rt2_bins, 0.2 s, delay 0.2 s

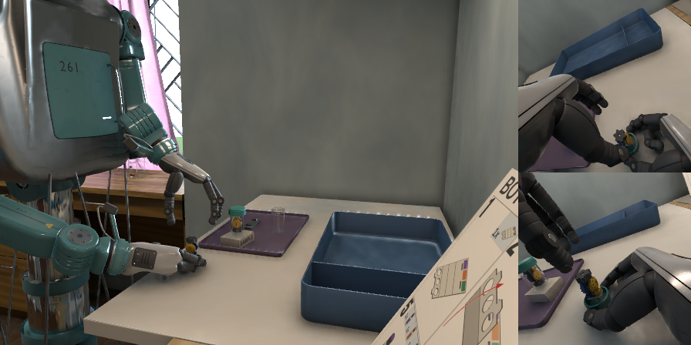R 385 -32 10, 19 89 -41, 98 -20 2, 25, tips 17 18 124, 15 72 125, 7 44 67. L 386 -26 98, 7 -19 -98, -93 -37 1, 67, tips 15 -7 124, 21 -89 125, 4 -87 125. Base. Camera 754 -732 326, -30 94 -17, 95 30 0

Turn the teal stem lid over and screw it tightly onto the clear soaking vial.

0 125 112 138 128 128 128 151 128 129 128 128 128 128 128 128 129 127 128 124 132 129 141 118 128 123 128 128 132 128 128 130 128 128 128 128
